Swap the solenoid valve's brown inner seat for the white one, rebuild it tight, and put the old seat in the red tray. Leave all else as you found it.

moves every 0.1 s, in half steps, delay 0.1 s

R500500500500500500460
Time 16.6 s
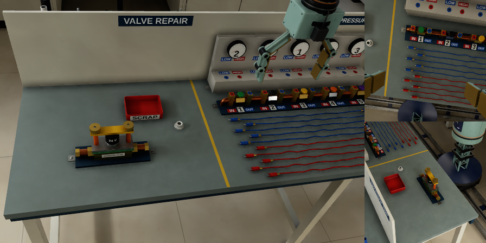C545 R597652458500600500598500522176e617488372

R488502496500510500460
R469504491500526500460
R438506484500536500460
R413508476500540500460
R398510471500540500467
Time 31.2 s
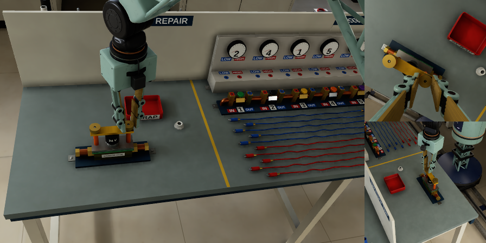C545 R481680425500600500578500562030e546517367

R499500503501418502500
R498500501500418500500
R498502501500418500500
R498502501500416500500
R498502501500416500500
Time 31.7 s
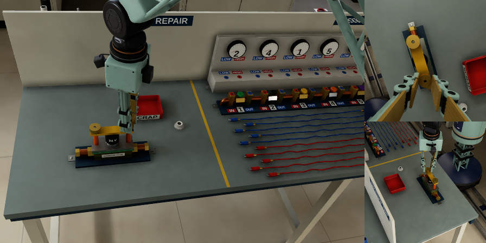C545 R481680425500600500514500599030e546517367

R498500501500418500500
R498500501500418500500
R498502501500418500500
R498502501500418500500
R498502501500416500500
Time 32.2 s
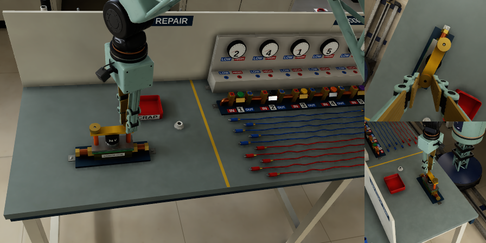C545 R481680425500600500442500581030e546517367

R500502500500416500500
R500502500500418500500
R500502500500418500500
R500502500500416500500
R500502500500416500500
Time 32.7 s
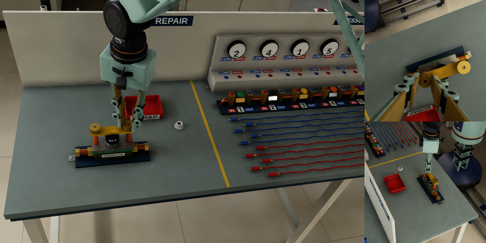C545 R481680425500600500402500519030e546516367

R500502500500418500500
R500502500500418500500
R500502500500422500500
R500502500500450500500
hold
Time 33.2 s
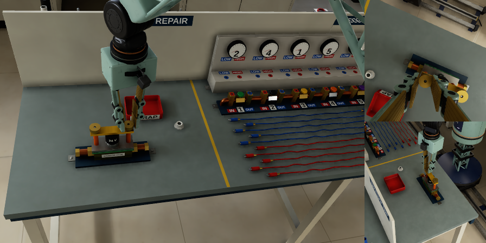C545 R481680425500600500415500447030e547516367

hold
hold
R500502500500534500511
R500502500500568500500
R500502500500584500500
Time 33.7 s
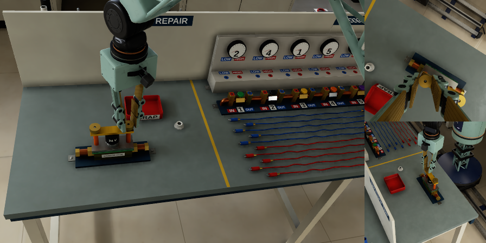C545 R481680425500600500415500447030e547516367

R500500500500586500500
R500498500500584500500
R500500500500584500500
R500500500500582500500
R500500500500582500500
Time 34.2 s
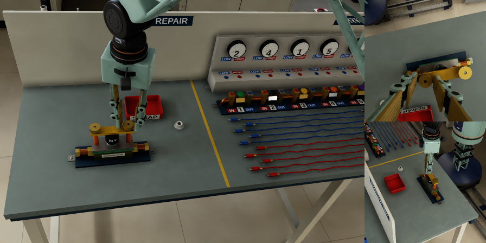C545 R481680425500600500402500520041e546516367

R500500500500582500500
R500500500500584500500
R500500500500584500500
R500500500500582500500
R500500500500582500500
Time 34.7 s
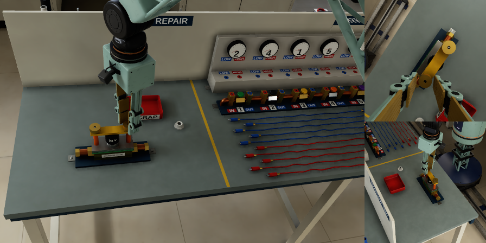C545 R481680425500600500443500582041e546517367

R500500500500582500500
R500500500500584500500
R500500500500584500500
R500500500500582500500
R500500500500582500500
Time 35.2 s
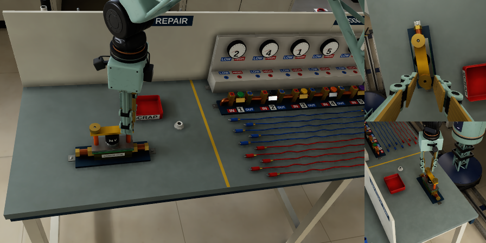C545 R481680425500600500516500599041e546517367

R500500500500582500500
R500500500500582500500
R500500500500582500500
R500500500500584500500
R500500500500584500500
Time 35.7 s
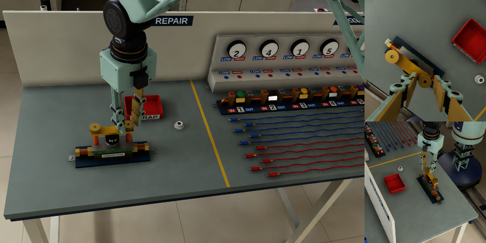C545 R481680425500600500579500561041e546517367

R500500500500582500500
R500500500500582500500
R500500500500582500500
R500500500500582500500
R500500500500582500500
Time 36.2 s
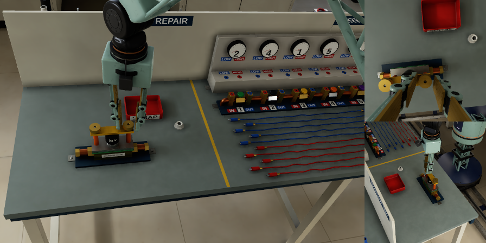C545 R481680425500600500599500490041e546517367

R500500500500582500500
R500500500500584500500
R500500500500584500500
R500500500500582500500
R500500500500582500500
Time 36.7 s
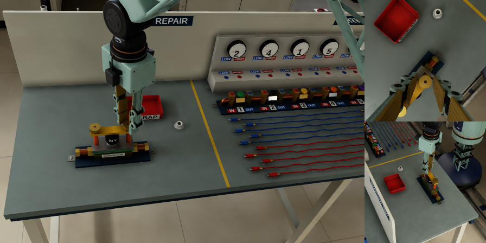C545 R481680425500600500565500424041e546517368

R499500498500582500500
R500500500500582500500
R500500500500572500460
R500500500500516500500
R500500500500454500500
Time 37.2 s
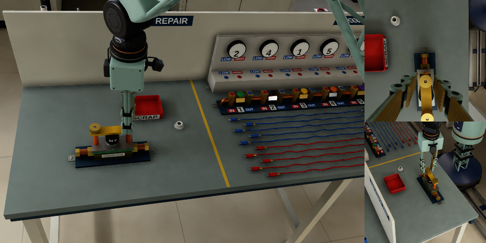C545 R481680425500600500498500400041e546517368

R500500500500420500500
R500500500500414500500
R500500500500416500500
R500500500500416500500
R501500502500416500500
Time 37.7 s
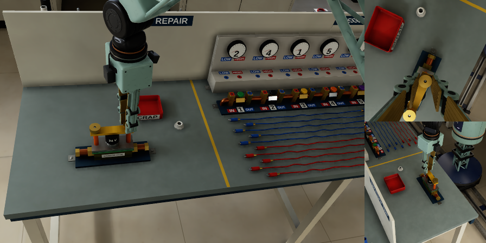C545 R481680425500600500554500416030e546517367

R501500502500418500500
R501500502500418500500
R500500500500418500500
R500500500500416500500
R499500503500416500500
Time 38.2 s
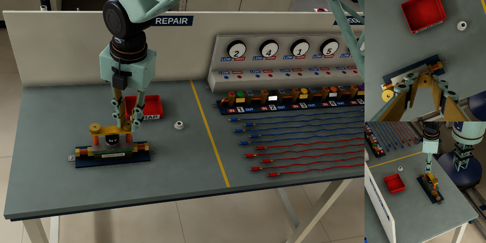C545 R481680425500600500597500476030e546517367

R499500503500418500500
R499500503500418500500
R499500503500418500500
R498500501500416500500
R498500501500416500500
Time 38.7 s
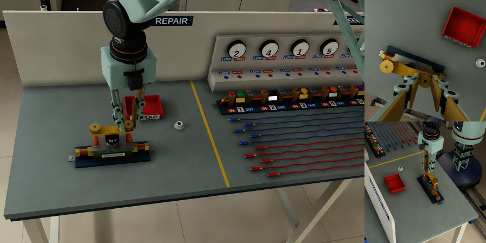C545 R481680425500600500587500550030e546517367

R498500501501418502500
R499500503501418502500
R499500503500418500500
R498500501500416500500
R498500501500416500500
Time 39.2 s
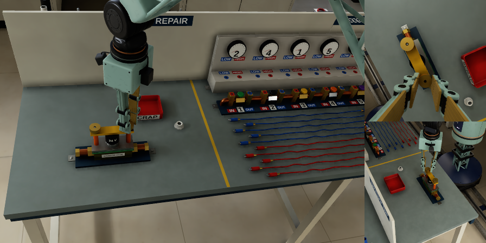C545 R481680425500600500529500596030e546516367

R498500501500416500500
R498500501500418500500
R498500501500418500500
R498500501500418500500
R498500501500418500500
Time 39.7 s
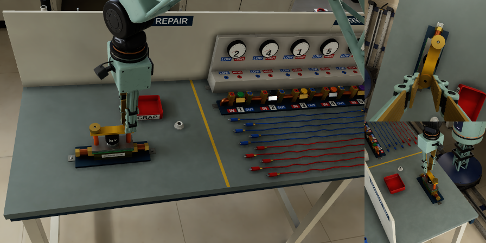C545 R481680425500600500455500589030e546517367

R498500501500416500500
R498500501500416500500
R500500500500416500500
R500500500500418500500
R500500500500418500500
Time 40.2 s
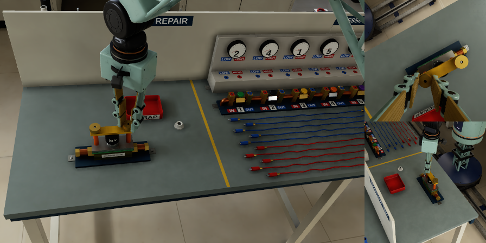C545 R481680425500600500406500533030e547516367

R500500500500418500500
R500500500500418500500
R500500500500416500500
R500500500500422500500
R500500500500450500500
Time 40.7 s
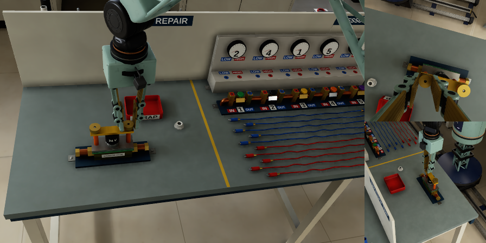C545 R481680425500600500409500460030e547516367

hold
hold
hold
R500500500500534500511
R500500500500568500500
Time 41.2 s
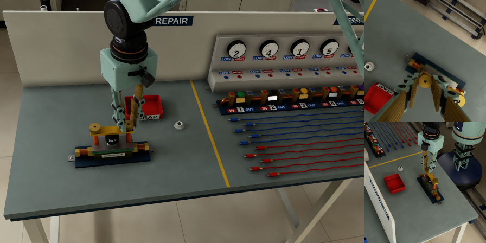C545 R481680425500600500420500441030e547516367

R500500500500584500500
R500500500500584500500
R500500500500582500500
R500500500500582500500
R500500500500584500500
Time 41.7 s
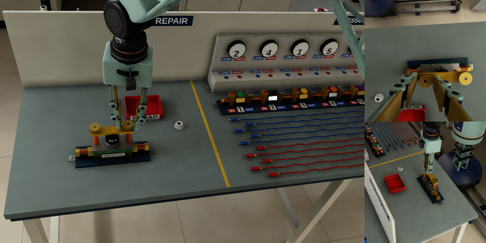C545 R481680425500600500400500505041e547516367

R500500500500584500500
R500500500500582500500
R500500500500582500500
R500500500500582500500
R500500500500582500500
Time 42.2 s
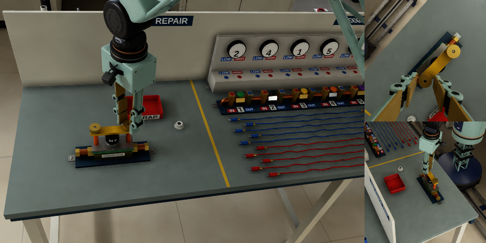C545 R481680425500600500431500573041e546516367

R500500500500582500500
R500500500500584500500
R500500500500584500500
R500500500500582500500
R500500500500582500500
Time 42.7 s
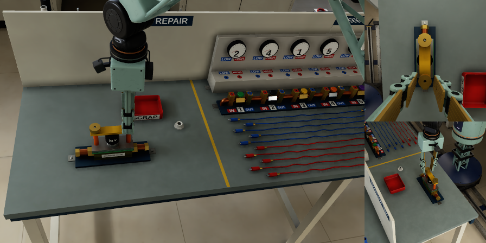C545 R481680425500600500500500600041e546516367

R500500500500582500500
R500500500500584500500
R500502500500584500500
R500502500500584500500
R500500500500582500500
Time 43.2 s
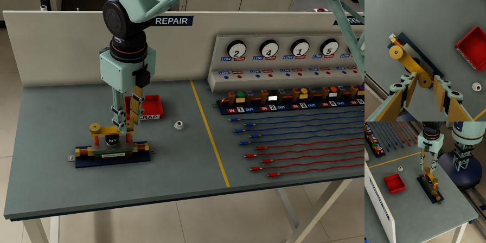C545 R481680425500600500569500572041e546517367

R500498500500582500500
R500500500500582500500
R500500500500582500500
R500500500500582500500
R500500500500584500500
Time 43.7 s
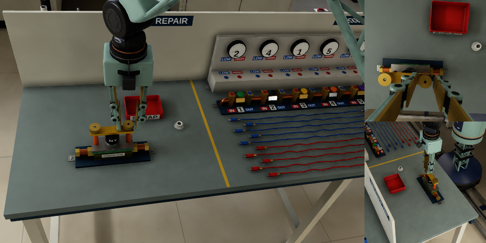C545 R481680425500600500600500505041e546517367

R500500500500584500500
R500500500500582500500
R500500500501582502500
R500500500501582502500
R500500500500582500500
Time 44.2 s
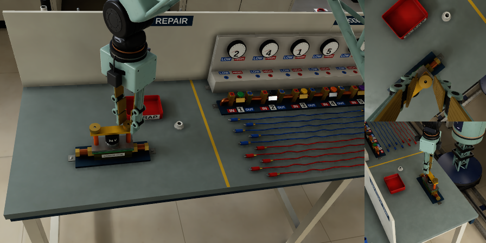C545 R481680425500600500576500435041e546517367

R500500500500582500500
R499500498500584500500
R499500498500584500500
R500500500500572500460
R501502502500514500500
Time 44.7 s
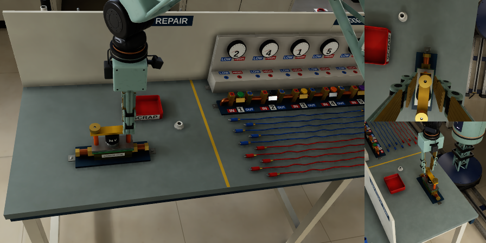C545 R480680425500600500510500400041e546516367

R500500500500452500500
R500500500500422500500
R500500500500418500500
R500498500500416500500
R498498501500416500500
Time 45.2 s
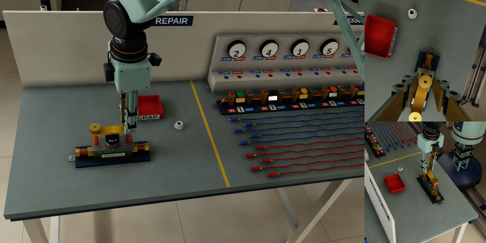C545 R481680425500600500541500409031e546517367

R500500500500418500500
R500500500500418500500
R500500500500418500500
R500500500500416500500
R500500500500416500500
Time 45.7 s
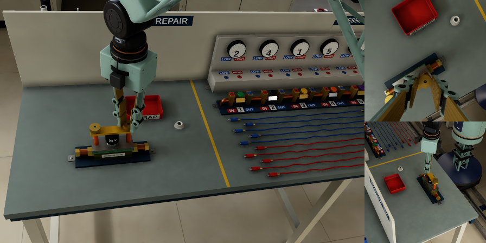C545 R481680425500600500592500462030e546517367

R500500500500416500500
R500500500500418500500
R500500500500418500500
R500500500500418500500
R500500500500416500500
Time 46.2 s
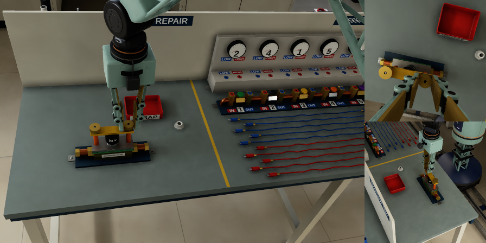C545 R481680425500600500593500536030e546516367

R500500500500418500500
R500500500500418500500
R500500500500418500500
R500500500500416500500
R500500500500416500500
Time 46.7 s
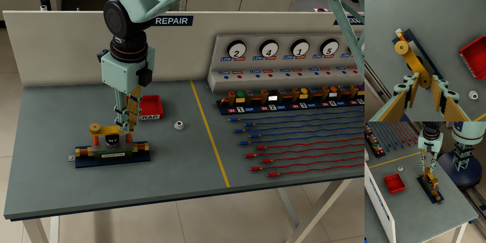C545 R481680425500600500543500590030e546517367

R500500500500416500500
R500500500500418500500
R500500500500418500500
R500500500500416500500
R500500500500416500500
